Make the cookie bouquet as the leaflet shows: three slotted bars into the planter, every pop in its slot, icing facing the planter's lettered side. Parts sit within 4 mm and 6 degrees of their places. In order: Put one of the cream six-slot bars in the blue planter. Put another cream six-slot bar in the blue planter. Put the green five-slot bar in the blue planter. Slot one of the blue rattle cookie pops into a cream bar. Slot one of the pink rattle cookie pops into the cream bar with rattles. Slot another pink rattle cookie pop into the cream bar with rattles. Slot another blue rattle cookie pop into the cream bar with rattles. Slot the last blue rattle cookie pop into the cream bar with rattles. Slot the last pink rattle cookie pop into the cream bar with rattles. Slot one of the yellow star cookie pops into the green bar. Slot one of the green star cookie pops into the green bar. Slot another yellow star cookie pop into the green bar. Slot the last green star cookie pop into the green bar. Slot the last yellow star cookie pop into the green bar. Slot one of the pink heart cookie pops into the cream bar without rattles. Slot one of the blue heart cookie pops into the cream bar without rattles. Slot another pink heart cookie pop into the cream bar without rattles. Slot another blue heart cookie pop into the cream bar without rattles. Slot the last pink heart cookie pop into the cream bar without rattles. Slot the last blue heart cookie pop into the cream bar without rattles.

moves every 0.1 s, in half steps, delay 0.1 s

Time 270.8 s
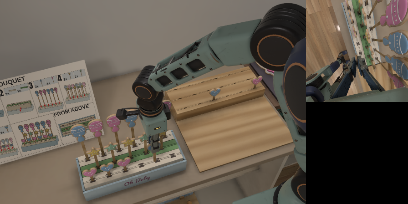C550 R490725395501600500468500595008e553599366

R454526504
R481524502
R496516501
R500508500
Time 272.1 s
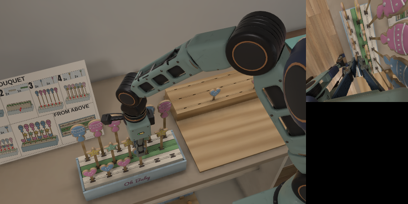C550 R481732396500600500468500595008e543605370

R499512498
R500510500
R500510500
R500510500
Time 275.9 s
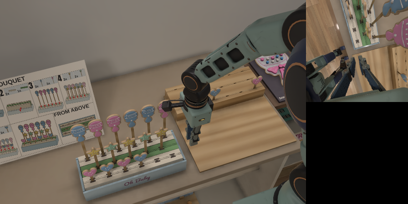C550 R525730407499600500468500595015e567594367

R575504578500500497503
R570504579
R569502581
R570502582
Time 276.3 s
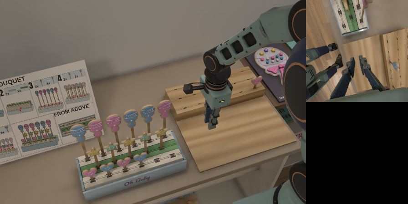C550 R541731425500600500468500595018e572595374

R570502582
R570504582e515518540
R569504578
R569502581
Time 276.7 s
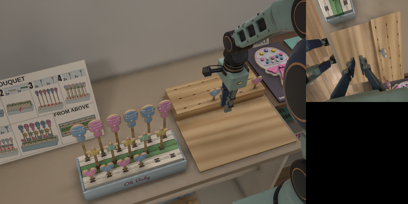C550 R556732443500600500468500595018e576599383

R573502582502502499503
R570502582
R569502581
R568504579
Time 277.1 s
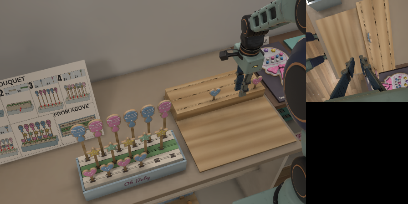C550 R572732461500600500469500595021e582605393

R570504579
R570502579
R564504574
R547516557
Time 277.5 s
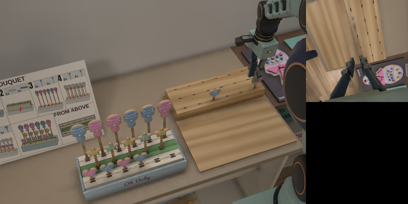C550 R587733479500600500469500595021e589613404

R527528532
R511526514
R503518503
R500508500
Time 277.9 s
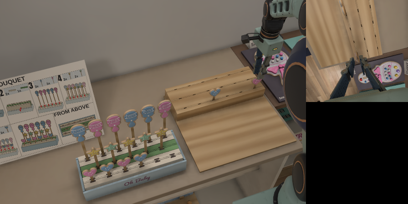C550 R593738485500600500469500595021e592621410

hold
hold
R498512501
R500526503500500500496
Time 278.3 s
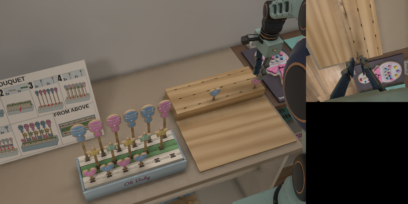C550 R593738485500600501469499595021e592621411

R500536503
R500536500500500500494
R499528498
R500516500500500500494
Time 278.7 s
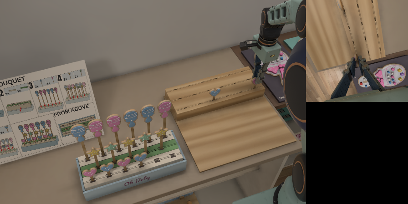C550 R593746485500600500469500595013e592625413

R500508500
hold
hold
R500488500500500500497
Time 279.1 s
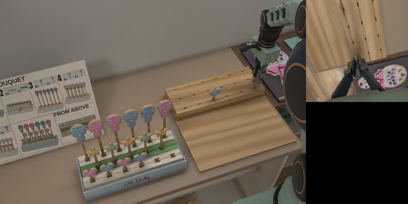C550 R593747486500600500469500595008e592626414

R500470500
R500446500
R499430498
R490428488
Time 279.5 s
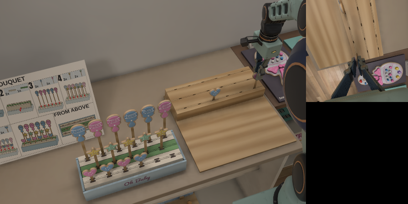C550 R593739486500600500469500595007e592622412

R477438472e481456461
R455462449
R439484429
R434494422
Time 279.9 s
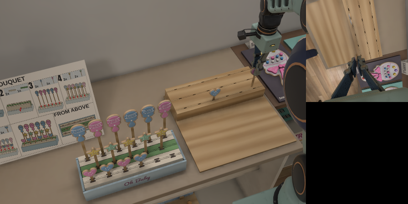C550 R585727477500600501469499595007e589613403

R432496421
R432498421
R431498419
R428498419
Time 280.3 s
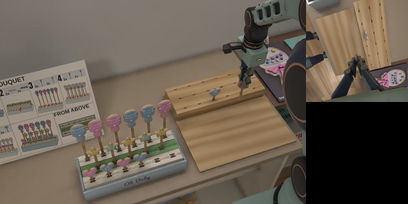C550 R573727462500600501469499595007e583604392

R431498422
R434498422
R431498419
R430498421
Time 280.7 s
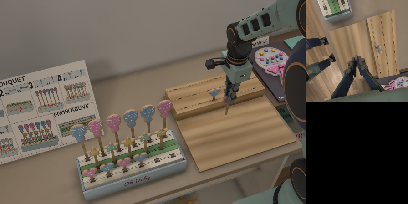C550 R557726444501600501469500595007e578598381

R430498421
R434498422
R432498421
R431498419498498501500
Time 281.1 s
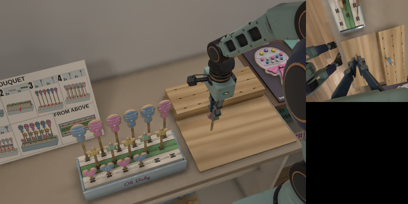C550 R540726424501600501469500595007e574594372

R431498422
R424498430
R416498439
R409498456
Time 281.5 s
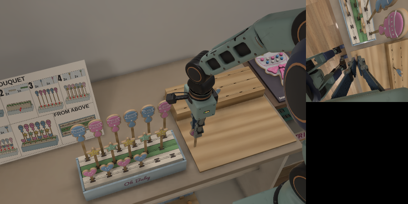C550 R524725407501600501468500595007e570593365

R401500468
R398500480
R403504489500502503500
R428516494
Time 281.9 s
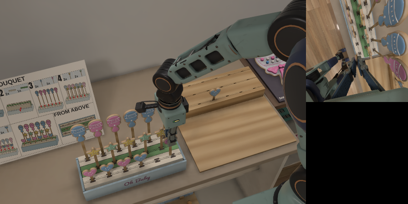C550 R502725401501600500468500595007e560596367

R459526497
R482524500
R496516501
R500508500
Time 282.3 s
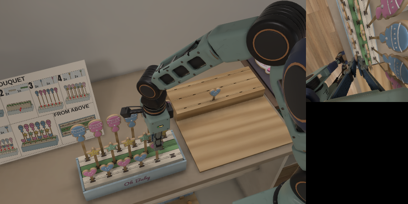C550 R494730400500600500469500595007e553600371

hold
hold
hold
R500502500
R500504500
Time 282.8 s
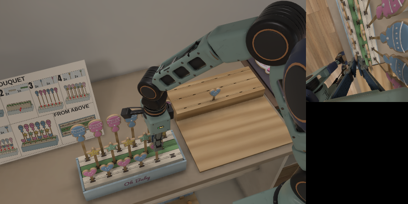C550 R494731400500600500469500595007e552601371

R500508503
R498510501
R500510500
R500510500
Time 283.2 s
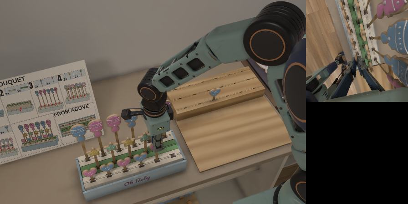C550 R494732400500600500469500595007e551601372

R500510500
R500510500
R500510500
R500510500
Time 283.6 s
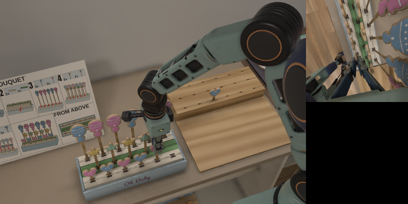C550 R494735400500600500469500595007e550602373

R500510500
R500510500
R500510500
R500512500
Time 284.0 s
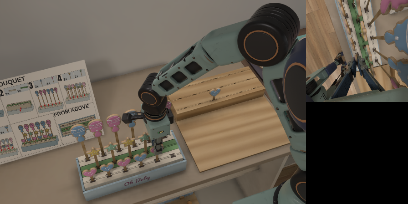C550 R494737400500600500469500595007e549603374

R500512500
R500510500
R500510500
R499510498
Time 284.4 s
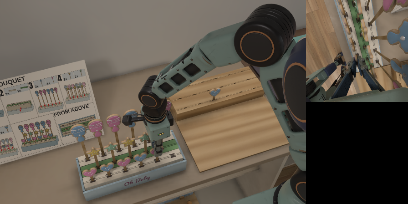C550 R494739400500600500469500595007e548604375

R499508498
hold
R500500500
Re496500495
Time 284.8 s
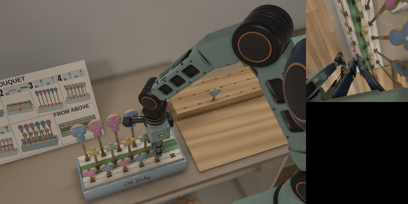C550 R494741400500600500469500595007e547605375

hold
hold
hold
R500500500500498500508
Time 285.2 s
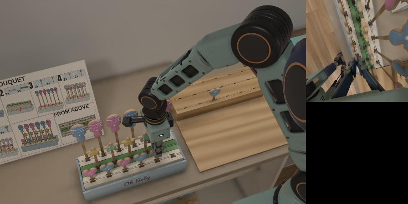C550 R494741400500600500469500595007e547605374

hold
hold
R500500500
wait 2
R500490500
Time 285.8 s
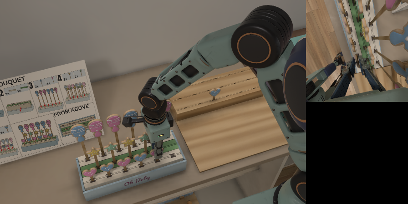C550 R494741400500600500468500595015e547605374

R500480500
R500466500
R503458500
R517456499
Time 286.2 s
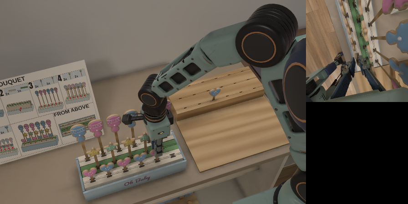C550 R494738400500600500468500595015e549603373

R534462498
R564480502
R589500510
R597508524
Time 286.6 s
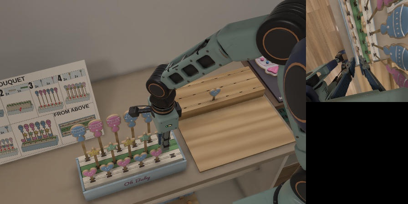C550 R502729400500600500468499595015e557597369

R596508538
R582508559
R565506576499500498503
R552506589500500497503
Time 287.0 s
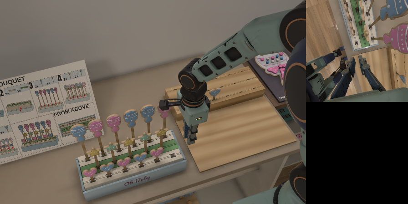C550 R522730409499600500468499595015e567595370

R543504594
R540504596
R542504598
R540504596
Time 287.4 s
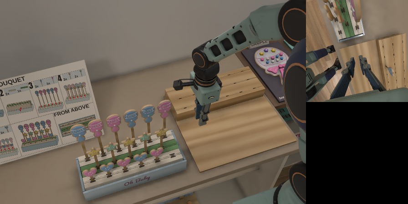C550 R533731430500600500468500595018e569599380

R542504598502500499503
R542504598
R540504596
R539504595
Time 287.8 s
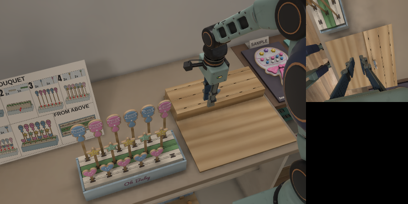C550 R542732451500600500468500595021e572605391

R537506589
R528516565
R515528537e496528527
R506526516e491518515
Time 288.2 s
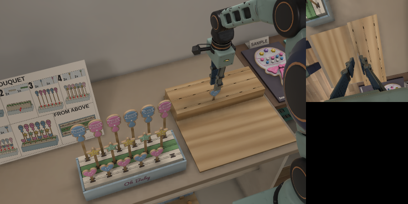C550 R549734469500600499468501595021e575613402

R501516504
R500508500
hold
hold
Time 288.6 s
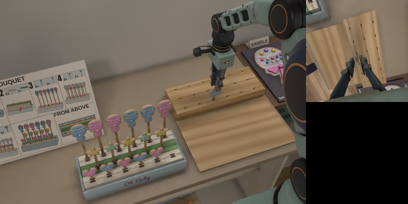C550 R550738471500600500468500595021e574616405

hold
R499512498
R499524498500500500495
R499534498
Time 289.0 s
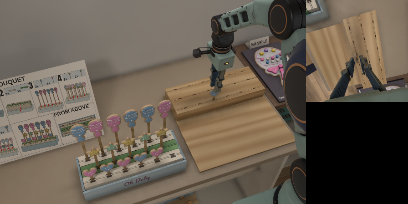C550 R550740471500600500468500595021e573616405

R500536500500500500492
R500526500
R500516500
hold
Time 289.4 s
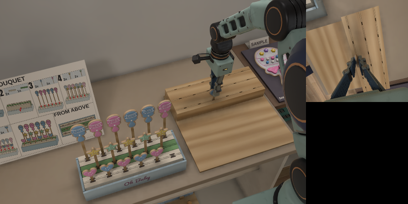C550 R550747471500600500468500595013e573620408

hold
R500498500500500500494
R500500500
R500502500
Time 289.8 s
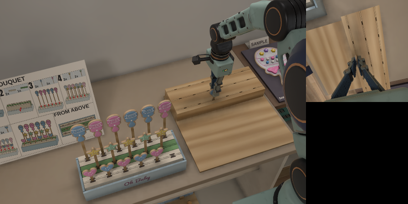C550 R550747471500600500468500595008e572620408

hold
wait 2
R500486500
R500468500
R500446500
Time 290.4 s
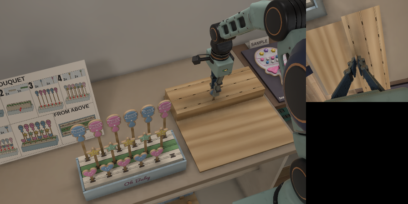C550 R550746471500600500468500595008e573619408

R499430498
R494428487
R486436467
R473462439
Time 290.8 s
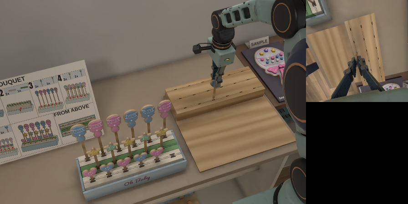C550 R550734471500600501468499595008e574613401

R465484417
R461494405
R460496404
R460498404
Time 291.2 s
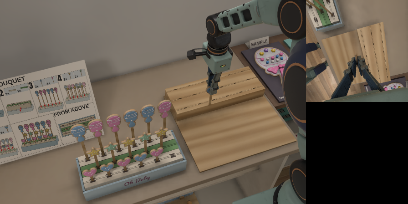C550 R543727453500600501468499595008e573603389

R460498404
R460498404498500501500
R461498405
R461498405
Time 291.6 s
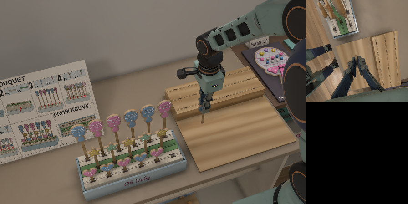C550 R534726432500600501468499595008e571597377

R459496407
R455496410
R448498421
R432500449
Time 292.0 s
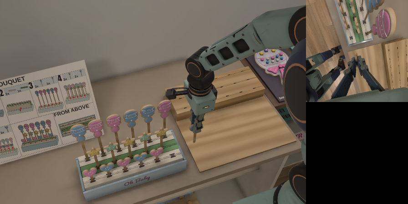C550 R525726411500600501468499595008e570594367

R422502481
R435516499
R458528503
R483524504
